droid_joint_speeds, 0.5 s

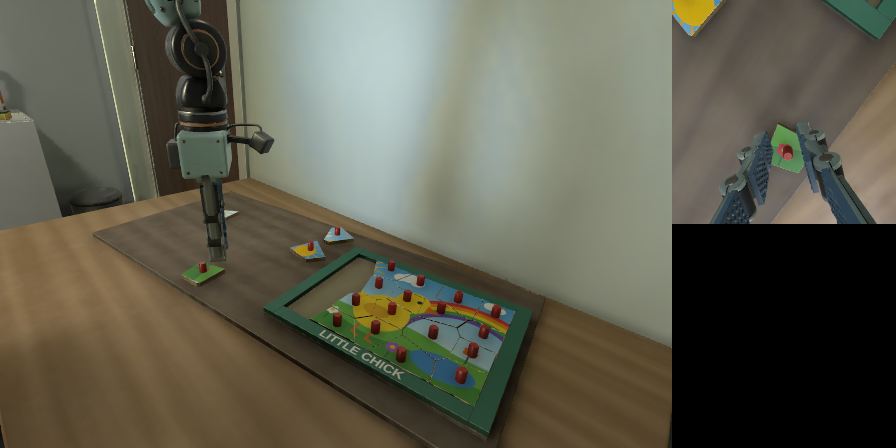R joints -26 40 -16 124 32 20 18, 415 84 790, 1 1 -100, -56 -83 -1, 28. Torso joints 358. Base. Camera 168 -403 1061, 67 62 -41, 69 -72 4

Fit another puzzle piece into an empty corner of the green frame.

[-0.09, 0.02, 0.02, 0.07, 0.10, -0.07, 0.16, 0.80, 0.000, 0.000, 0.000, 0.000]
